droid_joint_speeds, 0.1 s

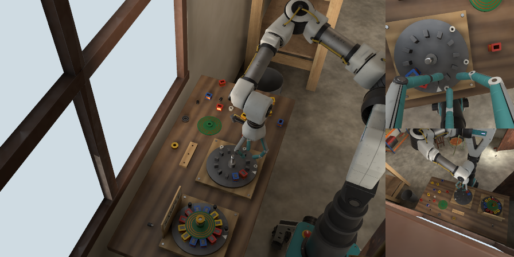R joints 107 19 -114 109 -85 72 30, 405 14 84, 5 -7 -100, -55 -83 3, 31, tips 0 -22 199, 19 11 199, -19 11 199. Torso joints 352. Base. Camera 147 951 1386, 30 -56 -77, -89 -46 0

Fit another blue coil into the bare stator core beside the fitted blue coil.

[0.17, 0.80, -0.20, 0.47, -0.13, 0.02, 0.15, 0.82, 0.000, 0.000, 0.000, 0.000, 0.000, 0.000, 0.000, 0.000, 0.000, -0.009, 0.000, 0.000, 0.00]
